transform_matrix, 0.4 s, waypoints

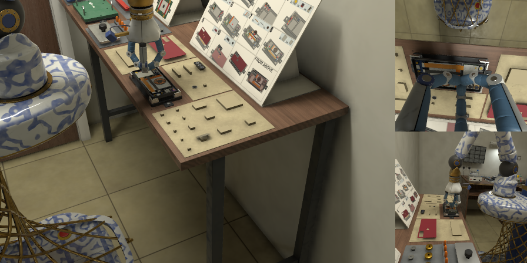R 392 46 846, -3 -6 -100, 44 89 -7, 0, tips 0 -8 133, 6 3 133, -6 4 134. Base. Camera 36 -980 1436, 36 72 -60, 89 -45 -2
matrix: -0.896 0.442 -0.031 0.392 0.443 0.895 -0.058 0.046 0.002 -0.066 -0.998 0.846; gripper: 0.000; thumb: 0.000 -0.008 0.133; index: 0.006 0.003 0.133; middle: -0.006 0.004 0.134
base: 0.000 0.000 0.000

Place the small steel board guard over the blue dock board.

matrix: -0.973 0.214 -0.086 0.403 0.229 0.934 -0.273 -0.105 0.022 -0.285 -0.958 0.849; gripper: 0.039; thumb: 0.000 -0.028 0.133; index: 0.025 0.014 0.132; middle: -0.025 0.013 0.132
